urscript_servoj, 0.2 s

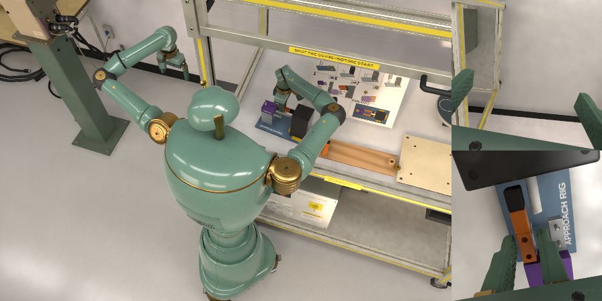R joints 94 17 -98 82 -119 98 126, 499 -57 117, 1 0 -100, -100 2 -1, 23. L joints 154 76 -132 115 153 -125 80, 351 397 289, 0 0 -100, 0 100 0, 110. Torso joints 428. Base. Camera -585 -421 1539, 45 29 -84, 45 -89 -7
servoj([1.6427, 0.2924, -1.7086, 1.4282, -2.0766, 1.7185, 2.1948]) # right
rq_move(201) # right
servoj([2.6816, 1.3294, -2.2971, 2.0137, 2.6655, -2.1846, 1.3965]) # left
rq_move(0) # left
set_torso([0.428])
set_base([0.000, 0.000, 0.0000])

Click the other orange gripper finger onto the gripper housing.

servoj([1.6570, 0.2933, -1.7049, 1.4313, -2.0694, 1.7312, 2.1903]) # right
rq_move(189) # right
set_base([0.000, 0.000, 0.0001])
